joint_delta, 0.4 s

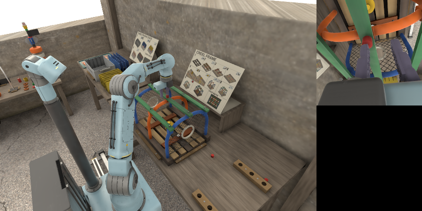R joints -50 27 -27 78 -16 95 84, 503 288 335, -1 0 -100, -100 -2 1, 32. Torso joints 496. Base. Camera -6 -510 950, 39 70 -60, 84 -53 -8

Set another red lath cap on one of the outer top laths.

R487462505491456556470500
